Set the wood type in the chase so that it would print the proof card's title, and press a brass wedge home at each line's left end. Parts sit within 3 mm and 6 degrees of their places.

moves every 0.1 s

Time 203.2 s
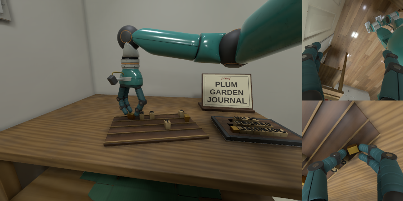C516 R482541360500600500420500560026t500478645i512521647m488521646e554490343 L423481184500600500596500527126t500575645i512426647m488426647e416451116 E454516

R500504500
R500501500
hold
hold
Rt500504500i500495500m500496500
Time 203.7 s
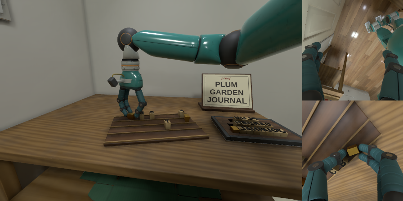C516 R482542360500600500420500560026t500478645i512521647m488521646e554491343 L423481184500600500596500527126t500575645i512426647m488426647e416451116 E454516

hold
Rt500504500i500495500m500496500
Rt500500501i500499500m500500501
Rt500503499i500497499m500498500
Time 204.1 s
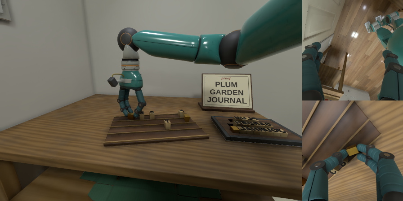C516 R482542360500600500420500560019t500481645i512517647m488517647e554491343 L423481184500600500596500527126t500575645i512426647m488426647e416451116 E454516

Rt500506498i500495498m500496499
Rm500496498
Rt500506498i500494498m500496498
R500495500i500493498
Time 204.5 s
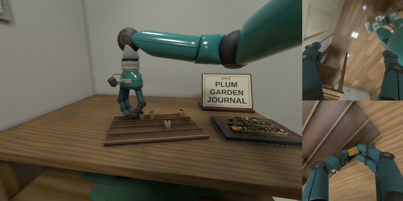C516 R482542360500600500420500560015t500483645i512517647m488513645e554491343 L423481184500600500596500527126t500575645i512426647m488426647e416451116 E454516

R501486499
R506478498500497500500m500499500
R514477497500493500500t500504499
R526481495499488501500
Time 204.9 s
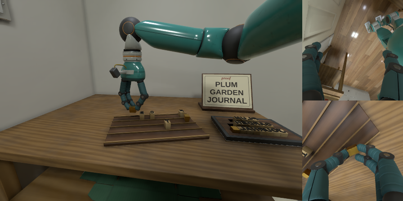C516 R485534360500600501417499556014t500483645i512517647m488512645e557487344 L423481184500600500596500527126t500575645i512426647m488426647e416451116 E454516

R541490493498481500500
R552496491497473501500
R558498489496464502500
R557499489495458502500
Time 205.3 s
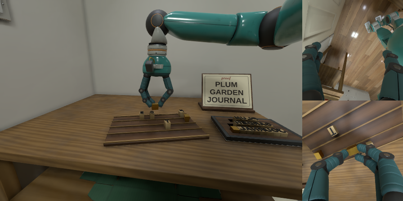C516 R506531356498600496402499519014t500483645i512517647m488512645e579477339 L423481184500600500596500527126t500575645i512426647m488426647e416451115 E454516

R552500490496456503500e545450477
R548500491496458504500e531436474
R542500492496463503500e514424473
R536501492497468503500e494423475
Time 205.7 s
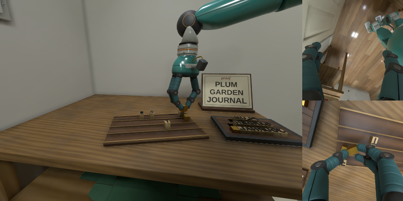C516 R527531351498599488409493459014t500483645i512516647m488512645e593450329 L423481184500600500596500527126t500575645i512426647m488426647e416451116 E454516

R535499494498471504500e490436475
R543500494498471504500
R552502492497470505500
R552504491498473505500
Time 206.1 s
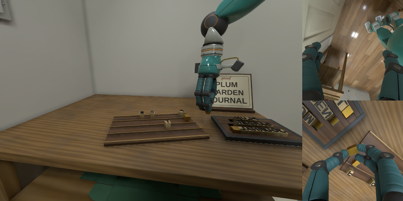C516 R545531348497599484435486425014t500483645i512516647m488512645e590427317 L423481184500600500596500527126t500575645i512426647m488426647e416451116 E454516

R544507491499480503500
R530511493499488501500
R516515497499493501500
R506512500
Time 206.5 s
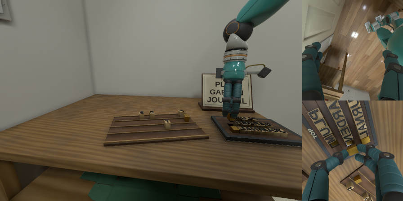C516 R559536345496598482453482414014t500483645i512516647m488512645e592425314 L423481184500600500596500527126t500575645i512426647m488426647e416451116 E454516

R502505500
R500501499500499499500
hold
hold
